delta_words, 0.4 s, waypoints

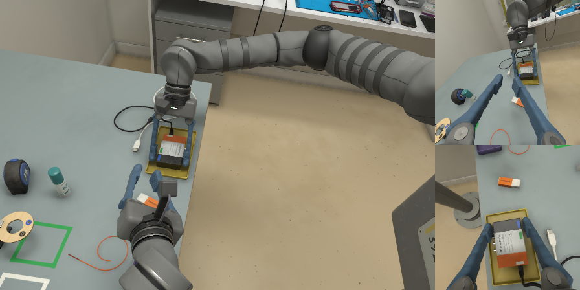R -52 670 505, -7 86 -50, -99 -1 12, 72. L -84 542 355, -21 35 91, 89 46 3, 24. Camera 1500, 9 77 64, 99 -11 0

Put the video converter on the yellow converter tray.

R right 8 up 64 away 6 open 23 L right 0
